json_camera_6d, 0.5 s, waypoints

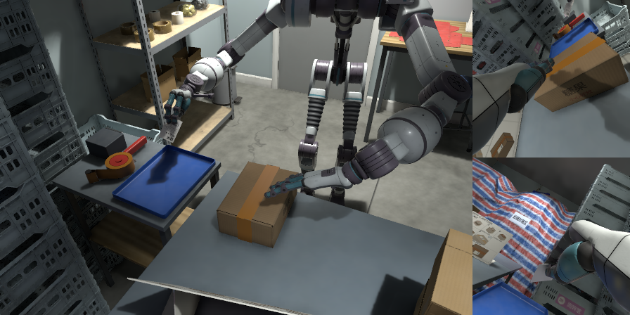R -239 -140 1361, -21 93 -31, -18 -35 -92, 0, tips 21 52 153, 30 66 155, 6 66 153. L 221 150 1067, -15 83 54, 97 23 -7, 35, tips 73 -128 92, 37 -178 119, 6 -189 126. Base. Camera 913, -5 -79 -62
{"right": {"position": [-0.239, -0.140, 1.361], "rotation": [0.960, 0.136, -0.245, -0.185, -0.351, -0.918], "gripper": 0.000, "thumb": [0.021, 0.052, 0.153], "index": [0.030, 0.066, 0.155], "middle": [0.006, 0.066, 0.153]}, "left": {"position": [0.221, 0.150, 1.067], "rotation": [0.181, -0.517, 0.837, 0.972, 0.226, -0.071], "gripper": 0.035, "thumb": [0.073, -0.128, 0.092], "index": [0.037, -0.178, 0.119], "middle": [0.006, -0.189, 0.126]}, "base": [0.000, 0.000, 0.000]}

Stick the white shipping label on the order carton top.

{"right": {"position": [-0.151, -0.101, 1.301], "rotation": [0.961, 0.132, -0.241, -0.182, -0.352, -0.918], "gripper": 0.000, "thumb": [0.024, 0.063, 0.149], "index": [0.029, 0.057, 0.151], "middle": [0.006, 0.064, 0.152]}, "left": {"position": [0.192, 0.159, 1.044], "rotation": [0.296, -0.497, 0.816, 0.943, 0.285, -0.169], "gripper": 0.035, "thumb": [0.073, -0.128, 0.092], "index": [0.037, -0.178, 0.119], "middle": [0.006, -0.189, 0.126]}, "base": [0.000, 0.000, 0.000]}
